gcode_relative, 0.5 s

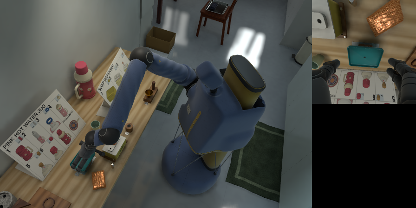R 853 146 116, 29 -23 -93, 62 79 -1, 134, tips 0 -79 177, 15 78 178, -15 77 178. Camera 718 788 1296, -23 -59 -78, -96 28 6

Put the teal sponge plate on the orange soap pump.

G91 G1 X12.9 Y-6.7 Z-45.0 A0.0 B0.1 C-0.9 S121.9
M100 (thumb) 0.0 9.7 0.3
M100 (index) 0.0 -7.5 0.2
M100 (middle) 0.0 -9.4 0.1
